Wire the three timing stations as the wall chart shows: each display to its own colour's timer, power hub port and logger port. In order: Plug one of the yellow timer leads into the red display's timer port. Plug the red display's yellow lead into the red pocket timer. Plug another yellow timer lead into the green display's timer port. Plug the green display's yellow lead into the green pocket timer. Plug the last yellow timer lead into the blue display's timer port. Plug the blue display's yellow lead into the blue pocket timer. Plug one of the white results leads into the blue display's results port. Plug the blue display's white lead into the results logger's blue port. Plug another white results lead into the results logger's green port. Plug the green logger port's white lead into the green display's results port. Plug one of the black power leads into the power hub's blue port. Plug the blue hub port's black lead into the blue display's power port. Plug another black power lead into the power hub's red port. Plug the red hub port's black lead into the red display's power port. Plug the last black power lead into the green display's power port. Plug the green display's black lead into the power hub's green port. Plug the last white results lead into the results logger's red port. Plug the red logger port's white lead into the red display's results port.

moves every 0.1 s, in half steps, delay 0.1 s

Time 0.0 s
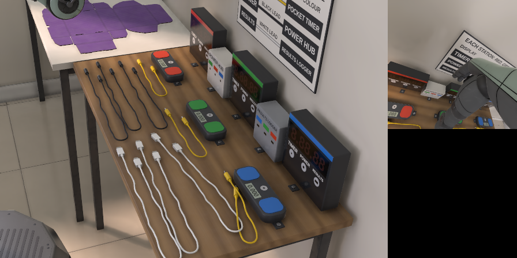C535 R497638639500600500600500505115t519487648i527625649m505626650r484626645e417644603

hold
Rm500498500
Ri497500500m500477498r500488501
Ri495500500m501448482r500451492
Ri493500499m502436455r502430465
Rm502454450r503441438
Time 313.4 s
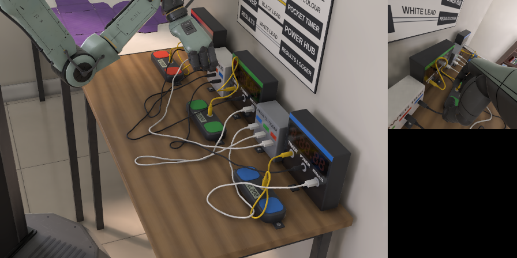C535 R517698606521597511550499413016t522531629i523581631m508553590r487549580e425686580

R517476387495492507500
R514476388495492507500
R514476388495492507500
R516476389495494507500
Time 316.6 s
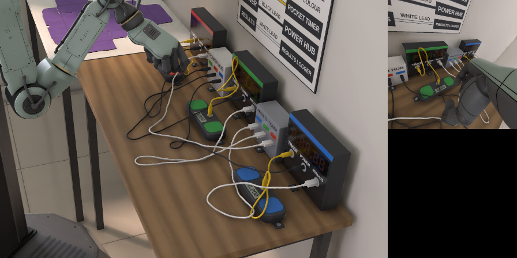C535 R490689589517596524583500444024t522527629i522586631m508553590r487549580e399695559

hold
hold
hold
hold
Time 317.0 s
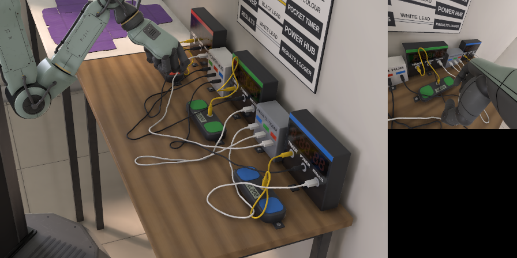C535 R490689589517596524583500444024t522527629i522586631m508553590r487549580e399695559

done
